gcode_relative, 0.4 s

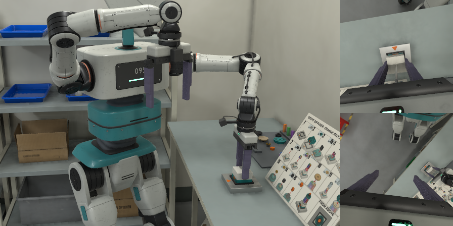R 430 -93 1166, 0 0 -100, 0 100 0, 128. L 459 240 836, 0 0 -100, -87 50 0, 57. Base. Camera 1350 -830 1514, -74 60 -31, 62 78 1

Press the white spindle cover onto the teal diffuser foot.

T2 G91 G1 X-0.2 Y-0.3 Z-10.8 A0.0 B0.0 C0.0 S45.9
